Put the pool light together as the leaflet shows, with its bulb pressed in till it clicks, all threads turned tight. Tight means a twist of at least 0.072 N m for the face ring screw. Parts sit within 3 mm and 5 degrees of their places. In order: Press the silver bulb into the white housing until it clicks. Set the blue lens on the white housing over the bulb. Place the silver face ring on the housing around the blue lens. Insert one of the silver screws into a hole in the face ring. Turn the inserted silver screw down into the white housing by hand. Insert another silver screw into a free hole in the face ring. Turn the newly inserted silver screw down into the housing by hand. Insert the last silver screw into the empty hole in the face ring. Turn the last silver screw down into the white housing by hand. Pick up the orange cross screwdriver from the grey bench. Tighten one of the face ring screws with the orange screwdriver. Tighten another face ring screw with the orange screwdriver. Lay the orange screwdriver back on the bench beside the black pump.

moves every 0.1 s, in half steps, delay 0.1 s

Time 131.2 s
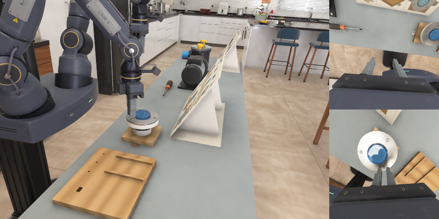C526 R479595438500600500544500410013e429476430 L479558515500600500479500402050e415470550

R498498500500384500500e508504460
R498498500500384500500
R498500500500386500500
R498500500500384500500
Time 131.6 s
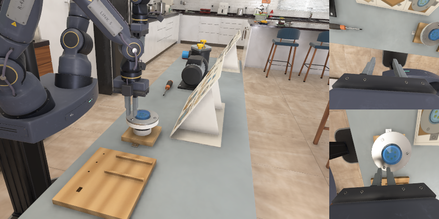C526 R479595438500600500599500486013e430477420 L479558515500600500479500402050e415470550

R498498500500384500500
R498498498500386500500
R498500498500386500500e508510468
R498500500500384500500
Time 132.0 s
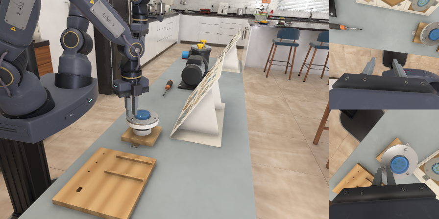C526 R479595438500600500575500567013e432479411 L479558515500600500479500402050e415470550

R496498502500384500500
R498498500502384500500
R498502498502384500500
R498506498500384500500
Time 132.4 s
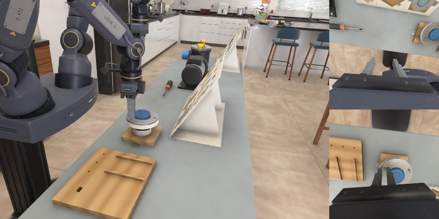C526 R479595438500600500498500600013e434482403 L479558515500600500479500402050e415470550

R496512500500410500500
R498522502500456500500e520524480
R498522500500488500487e518518490
R498512498
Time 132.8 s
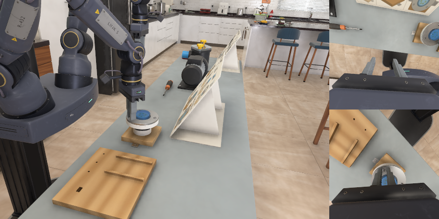C526 R478598438500600500448500586013e437486397 L479558515500600500479500402050e415470550

R498502500
hold
hold
hold
R498500500500526500500
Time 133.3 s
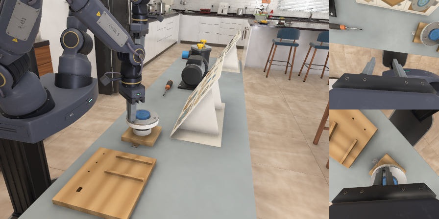C526 R478599438500600500448500586008e438487397 L479558515500600500479500402050e415470550

R498500500500572500500
R500500500500604500500
R500500498500616500500
R500500498500616498500
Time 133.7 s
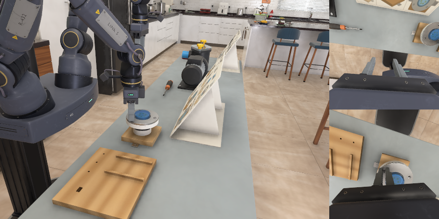C526 R478599438499600501502499600008e438485401 L479558515500600500479500402050e415470550

R500500496498616498500
R500500496498618500500
R498500496498618500500
R498500494498614500500e492486546
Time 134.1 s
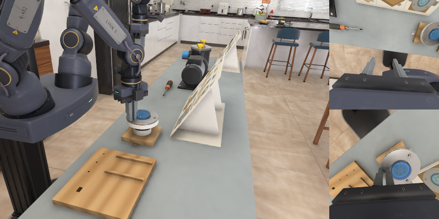C526 R479599439500600501578499563008e436482408 L479558515500600500479500402050e415470550

R498500494498616500500
R498500494498616500500
R496500494498616502500
R496500494498616502500
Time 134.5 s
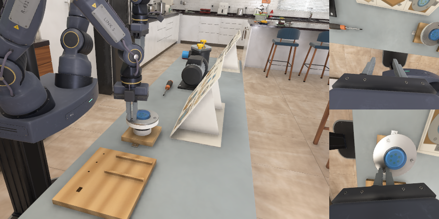C526 R479599439501600501598500482008e434479417 L479558515500600500479500402050e415470550

R494500494498614502500e492494550
R494498494498614502500
R494498494498616502500
R492498494498618502500
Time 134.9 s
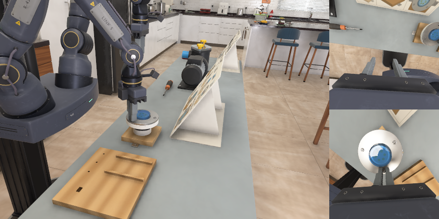C526 R479599438500600500550500413008e433478427 L479558515500600500479500402050e415470550

R492498496500614502500
R492498496500614502500e492504556
R492498496498618502500
R492498498498618502500
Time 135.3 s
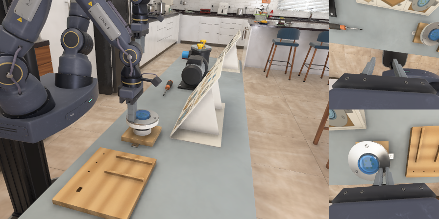C526 R479599438501600500466501406008e431478437 L479558515500600500479500402050e415470550

R492498498500614502500
R492498498500614502500
R494498500500616502500
R494498500500618502500
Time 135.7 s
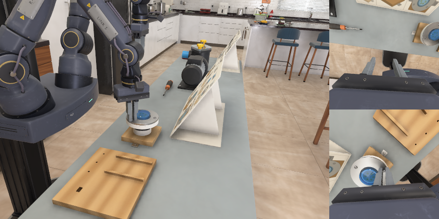C526 R479599438500600500406500465008e429481449 L479558515500600500479500402050e415470550

R494498500500614502500
R496498500500612500500e492530560
R496498500500616500500
R496498500500616500500
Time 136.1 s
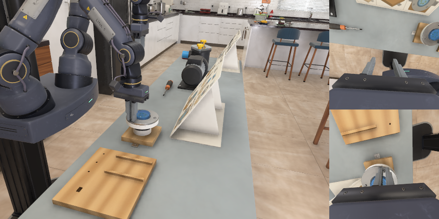C526 R479599438500600500412500548008e428486461 L479558515500600500479500402050e415470550

R498498500500618500500
R498498500500592500500
R498498498500544500500
hold
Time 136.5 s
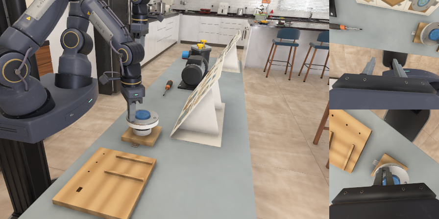C526 R478599438500600501466500594008e427492471 L479558515500600500479500402050e415470550

hold
R498498498500500500510
R500498498500500500505
hold
hold
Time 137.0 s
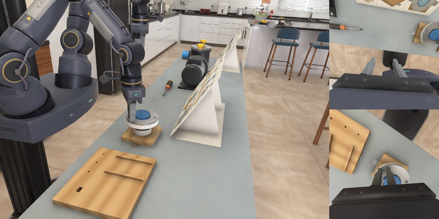C526 R479599438500600501467500594013e427493471 L479558515500600500479500402050e415470550

R496498498
R496486498
R498476500500492500500
R498478500500452500500
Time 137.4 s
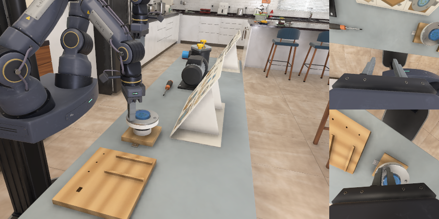C526 R479597438500600500467500594013e426492471 L479558515500600500479500402050e415470550

R498486500500410500500e496470466
R498492498500388500500e500468456
R498498498500384500500
R498498498500384500500
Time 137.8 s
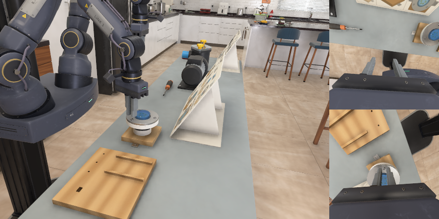C526 R479595438500600500416500554013e425486465 L479558515500600500479500402050e415470550

R498498498500382500500
R498498500500386500500
R498498500500386500500
R496498498500384500500
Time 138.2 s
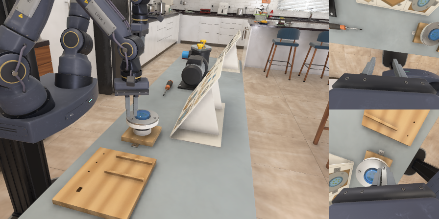C526 R479595438500600500402500481013e426480452 L479558515500600500479500402050e415470550

R498500498500386500500e508488450
R498500500502384500500
R498498500500384500500
R498498498500384500500
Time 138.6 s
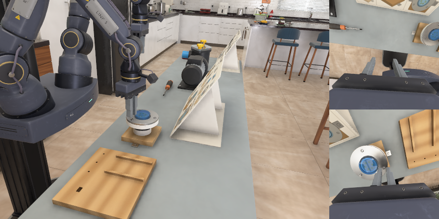C526 R479595438500600500460500408013e427477441 L479558515500600500479500402050e415470550

R498498500500382500500
R498498500500384500500e508498456
R498500500500386500500
R498500500500384500500
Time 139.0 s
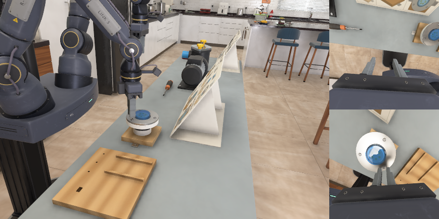C526 R479595438500600500545500411013e429476430 L479558515500600500479500402050e415470550

R498498498500386500500
R498498498500386500500
R498498500500384500500
R498500500500384500500e508508464
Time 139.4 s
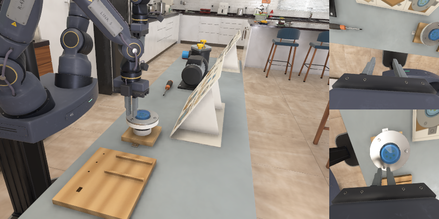C526 R479595438500600500597500476013e431477420 L479558515500600500479500402050e415470550

R498500500500384500500
R498498500500386500500
R498498498500386500500
R498498498500384500500
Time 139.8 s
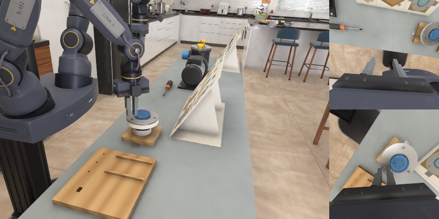C526 R479595438500600500581500558013e432479411 L479558515500600500479500402050e415470550

R498500500500384500500
R498500500502384500500e508514470
R496500500502384500500
R498502500500384500500
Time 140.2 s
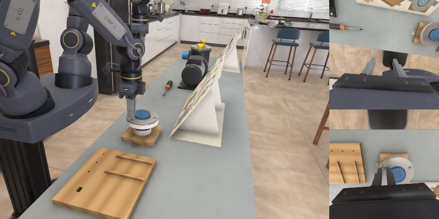C526 R479595438500600500519500598013e434482404 L479558515500600500479500402050e415470550

R498508500500392500500
R498518500500434500500
R496524500500478500487
R498518500
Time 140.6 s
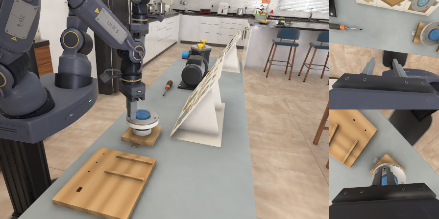C526 R478598438500600500448500586013e437486398 L479558515500600500479500402050e415470550

hold
hold
hold
hold
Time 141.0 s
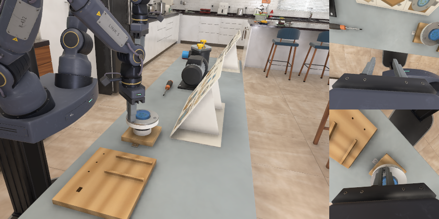C526 R478600438500600500449500586008e438487398 L479558515500600500479500402050e415470550

R498498500500508500500
R498498500500548500500
R498498498500590500500
R498498498500612500500
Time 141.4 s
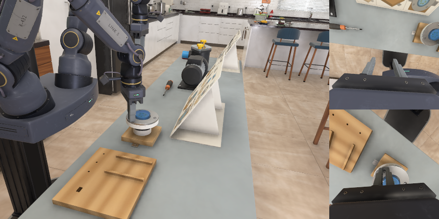C526 R478600438500600500471500596008e438486399 L479558515500600500479500402050e415470550

R498498498500616500500
R498498498498616500500e490482544
R498498496498614500500
R498498496498618500500
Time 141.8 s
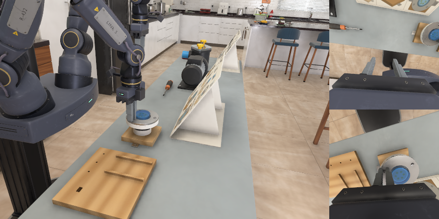C526 R478600438500600501553500585008e436483407 L479558515500600500479500402050e415470550

R498498496498616500500
R498498496498618500500
R498498496500616500500e492488546
R496498494500616500500
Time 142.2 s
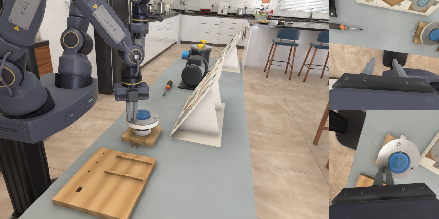C526 R479600439500600500599500514008e435480415 L479558515500600500479500402050e415471550

R496498494498616500500
R496498494498616502500
R494498494500616502500
R494498496500616502500
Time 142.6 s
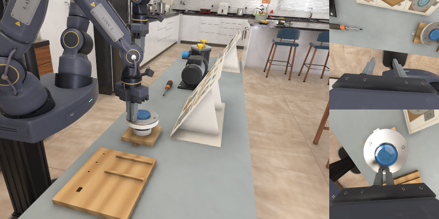C526 R479600438501600500575500434008e433478425 L479558515500600500479500402050e415470550

R494498496498614502500e490500556
R494498496498616502500
R494498496500616502500
R494498496500618502500
